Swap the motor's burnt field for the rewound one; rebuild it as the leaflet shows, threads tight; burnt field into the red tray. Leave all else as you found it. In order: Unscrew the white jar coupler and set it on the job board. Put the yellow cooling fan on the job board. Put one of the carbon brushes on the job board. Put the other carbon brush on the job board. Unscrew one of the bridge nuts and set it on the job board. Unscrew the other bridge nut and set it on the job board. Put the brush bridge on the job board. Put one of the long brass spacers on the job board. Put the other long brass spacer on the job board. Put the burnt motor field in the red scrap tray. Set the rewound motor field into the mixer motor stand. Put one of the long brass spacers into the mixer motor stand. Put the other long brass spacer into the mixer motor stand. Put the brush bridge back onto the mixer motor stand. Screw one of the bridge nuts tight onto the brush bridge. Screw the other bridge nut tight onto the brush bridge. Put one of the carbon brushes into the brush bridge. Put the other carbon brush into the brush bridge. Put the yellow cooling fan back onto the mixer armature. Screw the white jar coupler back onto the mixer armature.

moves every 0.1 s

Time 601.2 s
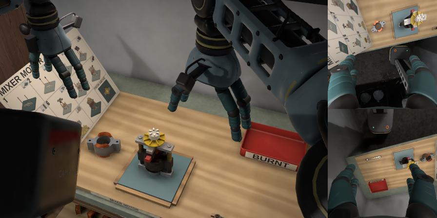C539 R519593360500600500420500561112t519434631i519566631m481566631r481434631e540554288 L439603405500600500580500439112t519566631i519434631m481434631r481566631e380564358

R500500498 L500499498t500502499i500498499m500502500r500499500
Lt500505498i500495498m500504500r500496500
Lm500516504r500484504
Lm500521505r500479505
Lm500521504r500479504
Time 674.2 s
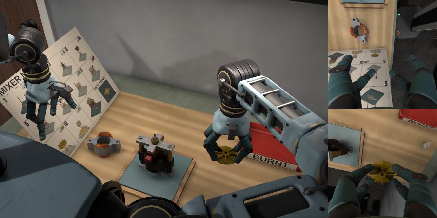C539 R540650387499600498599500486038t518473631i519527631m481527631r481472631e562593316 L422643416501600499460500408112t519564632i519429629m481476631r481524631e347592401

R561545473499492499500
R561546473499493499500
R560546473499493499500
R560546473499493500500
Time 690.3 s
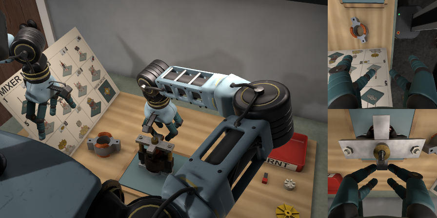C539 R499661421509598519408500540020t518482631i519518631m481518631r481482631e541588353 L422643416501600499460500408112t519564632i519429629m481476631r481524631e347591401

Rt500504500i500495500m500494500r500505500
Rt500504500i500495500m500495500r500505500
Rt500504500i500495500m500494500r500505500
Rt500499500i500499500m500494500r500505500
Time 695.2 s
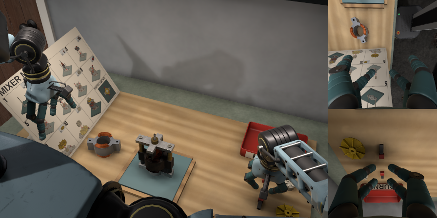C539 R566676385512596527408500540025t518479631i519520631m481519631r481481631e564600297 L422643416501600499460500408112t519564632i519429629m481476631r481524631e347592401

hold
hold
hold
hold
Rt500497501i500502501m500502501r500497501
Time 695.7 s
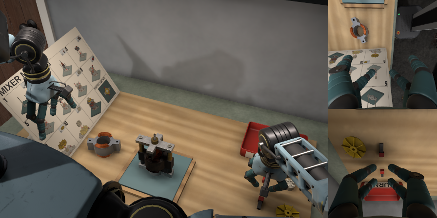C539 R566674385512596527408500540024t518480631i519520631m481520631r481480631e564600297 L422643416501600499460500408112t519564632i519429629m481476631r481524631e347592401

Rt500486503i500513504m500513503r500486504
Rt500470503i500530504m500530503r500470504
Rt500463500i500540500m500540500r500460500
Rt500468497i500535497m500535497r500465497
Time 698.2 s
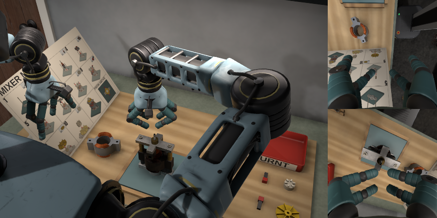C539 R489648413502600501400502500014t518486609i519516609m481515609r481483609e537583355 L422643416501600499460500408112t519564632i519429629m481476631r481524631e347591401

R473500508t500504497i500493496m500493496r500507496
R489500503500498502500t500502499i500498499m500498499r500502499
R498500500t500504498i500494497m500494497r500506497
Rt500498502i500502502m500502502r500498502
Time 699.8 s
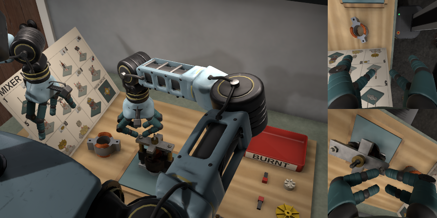C539 R482659416500600500400500496010t518487609i519513609m481513609r481487609e532589360 L422643416501600499460500408112t519564632i519429629m481476631r481524631e347591401

hold
hold
R501499499
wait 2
R502499499
hold
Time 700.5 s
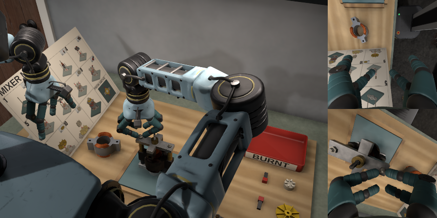C539 R482660416500600500400499496010t518487609i519513609m481513609r481487609e533589360 L422643416501600499460500408112t519564632i519429629m481476631r481524631e347591401

hold
hold
Rt500505500i500495500m500495500r500505500
hold
Rt500505500m500495500r500505500
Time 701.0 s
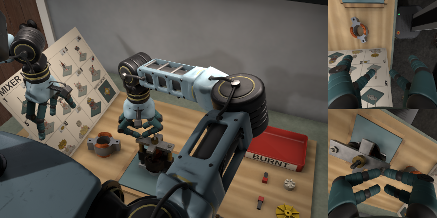C539 R482659416499600500400499496004t518490609i519510609m481510609r481489609e533589360 L422643416501600499460500408112t519564632i519429629m481476631r481524631e347591401

Rt500505500i500501500m500495500r500505500
R500500498500496499500t500501500m500496500r500505500
R496500497500475499500t500502498i500497498m500498498r500502498
R492500496500452500500t500502497i500494496m500497496r500503496
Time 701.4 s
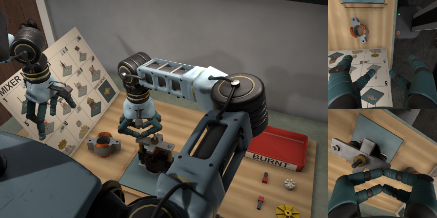C539 R482659416500600500401500488002t518493609i519510609m481506609r481493609e532589360 L422643416501600499460500408112t519564632i519429629m481476631r481524631e347591401

R490499494500434500500t500502498i500495498m500497497r500502497
R490499492501427500500t500503498i500494497m500496497r500504497
R492499490501424500500t500504498
R494499488500424500500i500493496m500495497r500505497
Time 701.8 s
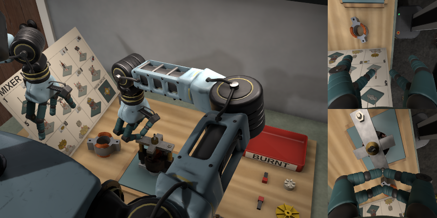C539 R479659414500600500439500420000t518492609i519509609m481506608r481494608e532591360 L422643416501600499460500408112t519564632i519429629m481476631r481524631e347591401

R497500487500424500500t500505497e503500498
R499500486500424500500t500505496i500492495m500494496r500505496e506500496
R502500486500423500500
R504500487500427500500t500506496i500491494r500507496
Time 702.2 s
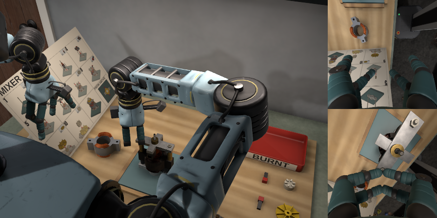C539 R478659410500600500524500403000t519492609i519509609m481505608r481494607e534591359 L422643416501600499460500408112t519564632i519429629m481476631r481524631e347591401

R504500491500448500500t500507495i500491493m500493495r500507495
R503500494500472500500
Ri500489492m500492494r500508494
hold
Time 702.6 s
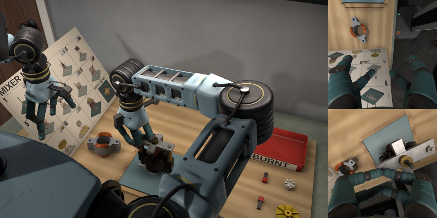C539 R479659408500600501564500423000t519492609i519509609m481505608r481494608e536592358 L422643416501600499460500408112t519564632i519429629m481476631r481524631e347591401

Rt500508494i500488491m500491493r500509493
hold
Rt500504497i500494496m500495497r500505497
R501501498t499500500i500501500m500501500r500499500
R500501500500514501500t500498500i500502500m500502500r500498500
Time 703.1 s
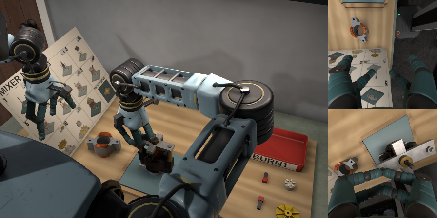C539 R479659408500600500565500424000t518492609i519509609m481506608r481494608e536592358 L422643416501600499460500408112t519564632i519429629m481476631r481524631e347591401

R498501504500538501500t500495500i500505500m500504500r500496500
R497501507500559500500i500505500m500504499r500496499
R498501510500571500500i500503500
R500500511500575500500i500501500r500498500
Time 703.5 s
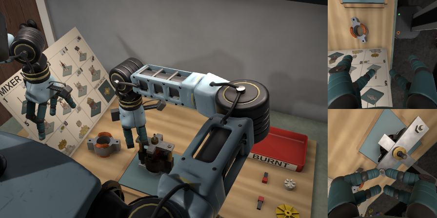C539 R478660410500600500526500403009t518488609i519513609m481509608r481490608e534592359 L422643416501600499460500408112t519564632i519429629m481476631r481524631e347591401

R502499511500576500500m500502501r500498501e493496504
R504499510500576500500m500502501e494495503
R507499509500577500500m500502501e495493502
R509499507501577500500m500502501r500499501e499496500
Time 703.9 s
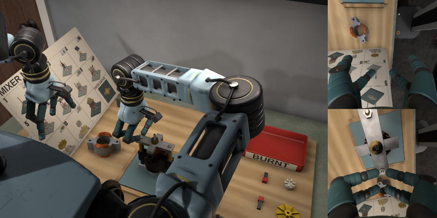C539 R479660414500600500433500426010t518487609i519513609m481512608r481488608e532591360 L422643416501600499460500408112t519564632i519429629m481476631r481524631e347591401

R511499504501577500500e501496499
R510499502500563500500
R507499501500539500500
R503499500500518500500
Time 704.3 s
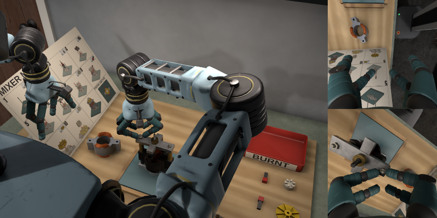C539 R482660416500600500401500487010t518487609i519513609m481513609r481488609e532589360 L422643416501600499460500408112t519564632i519429629m481476631r481524631e347591401

hold
hold
hold
Rt500505500i500495500m500495500r500505500
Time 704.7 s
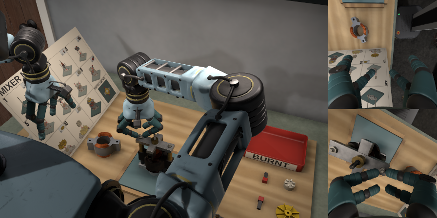C539 R482660416500600500400500496010t518487609i519513609m481513609r481488609e532589360 L422643416501600499460500408112t519564632i519429629m481476631r481524631e347591401

hold
Rt500505500i500495500r500505500
Rt501500500i500499500m500495500r500505500
Rt500501500m500497500r500502500
Rt500503498i500496498m500497498r500503498
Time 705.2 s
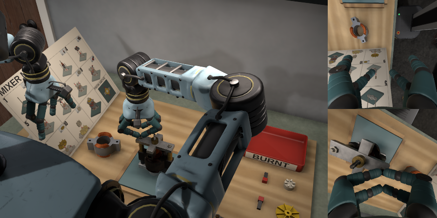C539 R482659416500600500400500496002t519491609i519509609m481507609r481493609e532589360 L422643416501600499460500408112t519564632i519429629m481476631r481524631e347591401

R500501498500496500500i500496497
R497501497500475500500t500504498i500495497m500497497r500504497
R493501496500451500500m500496497r500504497
R491501494500434500500i500494497r500504497
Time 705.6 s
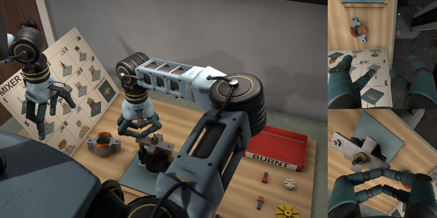C539 R481659416500600500404500473000t519492609i519509609m481506608r481494608e532590360 L422643416501600499460500408112t519564632i519429629m481476631r481524631e347591401

R491501492500426501500t500504497i500493496m500495496r500505496
R492501489500424501500
R494501488500423501500t500505497i500492495m500494496r500506496
R497501487501422500500
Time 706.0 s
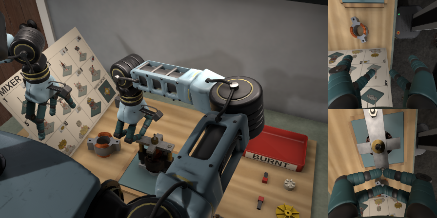C539 R478659413500600500458500409000t519492609i519509609m481506608r481494608e532592360 L422643416501600499460500408112t519564632i519429629m481476631r481524631e347591401

R500501486501422500500t500506496i500491494m500493495r500507495
R503501486500423500500e509501494
R505501487499427500500t500507495i500490493m500492494r500508494
R505501491499448500500
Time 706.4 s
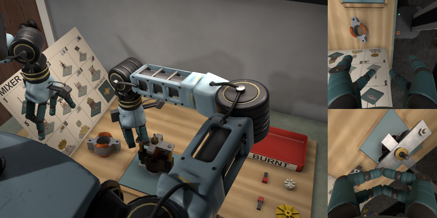C539 R478659409500600500544500410000t519492609i519509609m481506608r481495608e535592359 L422643416501600499460500408112t519564632i519429629m481476631r481524631e347591401

R504501494500471501500i500489492r500508493
R502501497
hold
hold
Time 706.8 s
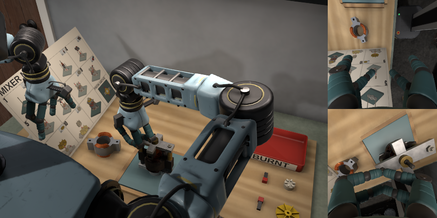C539 R479659408500600501565501424000t519492609i519509609m481506608r481495608e536592358 L422643416501600499460500408112t519564632i519429629m481476631r481524631e347591401

hold
Rt500504497i500494496m500496497r500504497
R501501499499505500500t500500499i500500501m500499500r500500501
R499501502499525500500t500498500i500502500m500502500r500498500
R498501506500548500500t500495500i500505500m500504500r500496500
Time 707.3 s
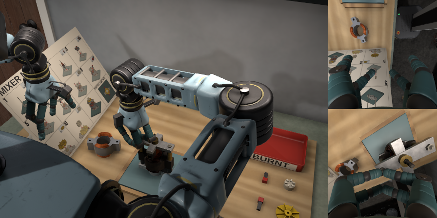C539 R478659408500600500558500419001t519491609i519509609m481507608r481493609e535592358 L422643416501600499460500408112t519564632i519429629m481476631r481524631e347591401

R497501509500566500500m500504499
R499500510500573500500r500497499
R501499510500576500500i500501500m500503500r500497500e492497505
R503499510500576500500m500503501r500497500e494496503
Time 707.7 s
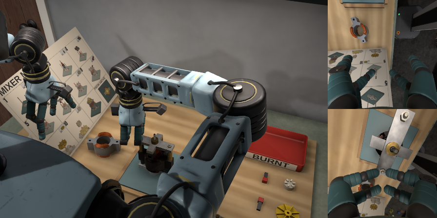C539 R478660412500600500493500400010t519487609i519513609m481510608r481490608e533592360 L422643416501600499460500408112t519564632i519429629m481476631r481524631e347591401

R506499509500577500500r500497501e495494502
R508499508500577500500
R510499506501577500500m500501501
R511500503500572500500
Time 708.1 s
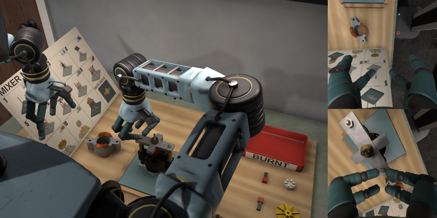C539 R480660415500600500412500452010t519487609i519513609m481513608r481487609e532590360 L422643416501600499460500408112t519564632i519429629m481476631r481524631e347591401

R509500501500552500500
R505499500
hold
hold
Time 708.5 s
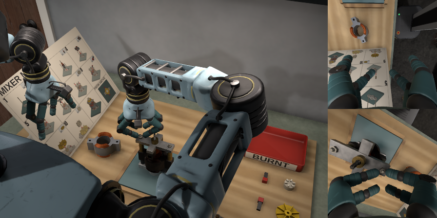C539 R482660416500600500400500496010t519487609i519513609m481513609r481487609e532589360 L422643416501600499460500408112t519564632i519429629m481476631r481524631e347591401

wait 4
R500500498
hold
hold
hold
Rt500505500i500495500m500495500r500505500
hold
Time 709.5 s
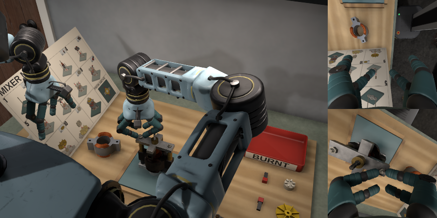C539 R482660416500600500400500496009t519488609i519512609m481512609r481488609e532589360 L422643416501600499460500408112t519564632i519429629m481476631r481524631e347591401

Rt500505500m500495500
Rt500499500i500501500m500495500r500505500
Ri500501500m500495500r500505500
Rt500502499i500496498m500497498r500503498
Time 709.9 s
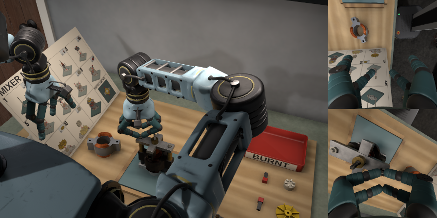C539 R482660416500600500400500496004t519490609i519510609m481507609r481493609e532589360 L422643416501600499460500408112t519564632i519429629m481476631r481524631e347591401

R498500498501487500500t500504498m500498497
R494500497501463500500
R491501495500442500500r500502498
R490501493500430500500t500503499i500496498m500497498r500503498
